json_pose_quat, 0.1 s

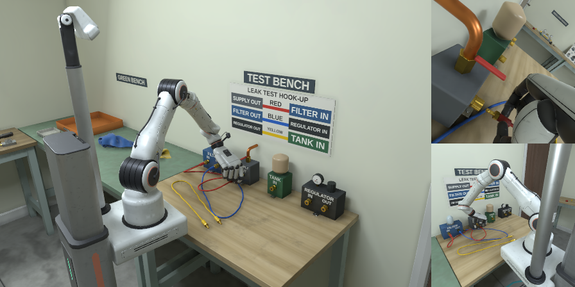R 601 139 36, -3 0 -100, 10 -100 0, 0, tips 24 51 154, 26 81 155, 9 64 89, -14 61 80, -31 59 72. Base. Camera -395 -1084 874, 55 75 -37, 80 -60 -3
{"arm": {"position": [0.601, 0.139, 0.036], "rotation": [0.001, 0.999, 0.048, -0.013], "gripper": 0.000, "thumb": [0.024, 0.051, 0.154], "index": [0.026, 0.081, 0.155], "middle": [0.009, 0.064, 0.089], "ring": [-0.014, 0.061, 0.080], "little": [-0.031, 0.059, 0.072]}, "base": [0.000, 0.000, 0.000]}

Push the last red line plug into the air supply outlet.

{"arm": {"position": [0.604, 0.141, 0.037], "rotation": [-0.003, 0.999, 0.048, -0.001], "thumb": [0.026, 0.065, 0.148], "index": [0.028, 0.069, 0.149], "ring": [-0.015, 0.061, 0.080], "little": [-0.030, 0.059, 0.073]}}
